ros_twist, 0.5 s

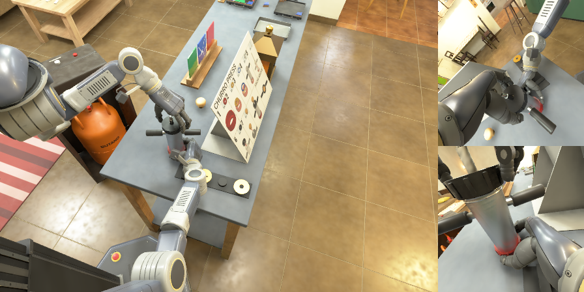R 351 340 19, -48 61 -63, 76 64 4, 59, tips 16 12 124, 23 87 128, 6 85 125, -10 43 56, -22 42 51. L 349 347 173, -1 0 -100, -74 67 0, 73, tips 15 -3 125, 24 -90 126, 6 -90 125, -10 -40 63, -21 -39 58. Base. Camera 309 -202 874, 19 50 -84, 95 -31 3

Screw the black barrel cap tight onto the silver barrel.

right_twist: {linear: {x: 0.000, y: -0.001, z: 0.000}, angular: {x: 0.00, y: 0.00, z: 0.00}}
right_gripper: {position: 0.045}
right_thumb: {thumb_x: 0.000, thumb_y: 0.000, thumb_z: 0.000}
right_index: {index_x: 0.000, index_y: 0.000, index_z: 0.000}
right_middle: {middle_x: 0.000, middle_y: 0.000, middle_z: 0.000}
right_ring: {ring_x: 0.000, ring_y: 0.000, ring_z: 0.000}
right_little: {little_x: 0.000, little_y: 0.000, little_z: 0.000}
left_twist: {linear: {x: 0.001, y: 0.005, z: 0.000}, angular: {x: 0.01, y: 0.00, z: 2.05}}
left_gripper: {position: 0.073}
left_thumb: {thumb_x: 0.000, thumb_y: 0.000, thumb_z: 0.000}
left_index: {index_x: 0.000, index_y: 0.000, index_z: 0.000}
left_middle: {middle_x: 0.000, middle_y: 0.000, middle_z: 0.000}
left_ring: {ring_x: 0.000, ring_y: 0.000, ring_z: 0.004}
left_little: {little_x: 0.000, little_y: 0.000, little_z: 0.000}
cmd_vel: {linear: {x: 0.000, y: 0.000}, angular: {z: 0.000}}
